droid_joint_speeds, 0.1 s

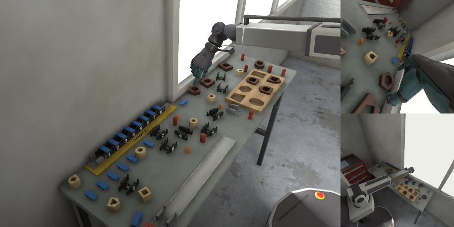R joints -9 78 273 40 -76 -112, 772 227 77, 21 6 -98, -30 95 0, 43, tips 15 5 122, 15 90 122, 7 37 86, -9 31 78, -18 32 70. Torso joints 689. Base. Camera -68 1010 761, 63 -46 -62, -59 -81 0

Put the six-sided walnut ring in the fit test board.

[-0.07, -0.05, 0.037, 0.01, 0.08, 0.02, 0.53, 0.000, 0.000, 0.000, 0.000, 0.000, 0.000, 0.000, 0.000, 0.000, 0.000, 0.000, 0.000, 0.000, 0.000, 0.000, 0.000, 0.000, 0.000, 0.00]
